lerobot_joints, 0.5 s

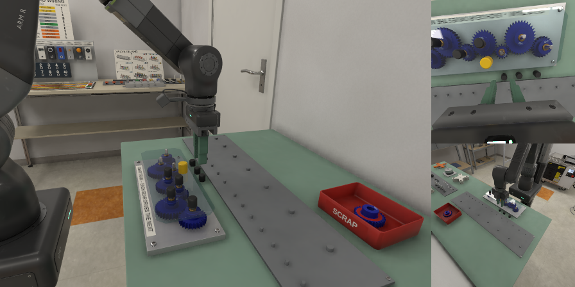R joints -12 31 99 0 50 13, 488 24 60, 0 0 -100, 1 100 0, 29. Torso joints 391. Base. Camera 310 -550 323, 33 87 -35, 94 -34 3
{"j1.pos": -12.0, "j2.pos": 31.0, "j3.pos": 98.9, "j4.pos": 0.0, "j5.pos": 50.2, "j6.pos": 12.7, "grip.pos": 26, "t1.pos": 390.5, "forward.pos": 0.0, "left.pos": 0.0, "turn_left.pos": 0.0}

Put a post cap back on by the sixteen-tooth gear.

{"j1.pos": -12.2, "j2.pos": 34.7, "j3.pos": 99.2, "j4.pos": 0.1, "j5.pos": 45.9, "j6.pos": 12.8, "grip.pos": 26, "t1.pos": 390.6, "forward.pos": 0.1, "left.pos": 0.1, "turn_left.pos": 0.0}
